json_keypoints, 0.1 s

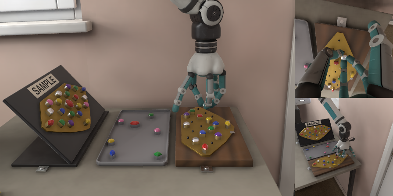R 696 274 795, 0 0 -100, 69 -73 0, 14, tips 0 -15 146, 89 -29 145, 9 12 146, -9 12 146, -91 -29 144. Base. Camera 598 -587 1100, -8 95 -31, 100 6 -5
{"arm": {"points": [695.9, 274.4, 915.2, 684.3, 286.4, 795.2, 707.7, 261.6, 795.3], "thumb": [0.0, -14.6, 146.4], "index": [89.3, -28.9, 145.5], "middle": [9.0, 12.0, 146.2], "ring": [-9.3, 12.4, 145.9], "little": [-91.1, -29.4, 144.4]}, "base": [0.0, 0.0, 0.000]}

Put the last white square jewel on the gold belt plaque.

{"arm": {"points": [696.1, 275.9, 901.0, 684.0, 288.1, 781.0, 708.4, 262.6, 781.1], "thumb": [0.0, -14.6, 146.8], "index": [89.3, -28.7, 145.5], "middle": [9.0, 13.0, 146.2], "ring": [-9.3, 13.4, 146.0], "little": [-91.7, -29.6, 144.0]}}
